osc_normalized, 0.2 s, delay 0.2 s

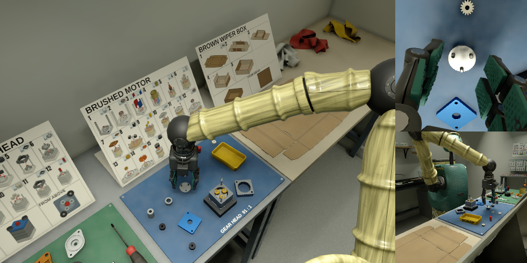R 621 -39 64, 0 0 -100, -45 -89 -1, 50. Camera 113 147 890, 61 -28 -74, -40 -92 1

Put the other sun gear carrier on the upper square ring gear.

[0.000, 0.002, -0.025, 0.000, 0.000, 0.000, 0.11]
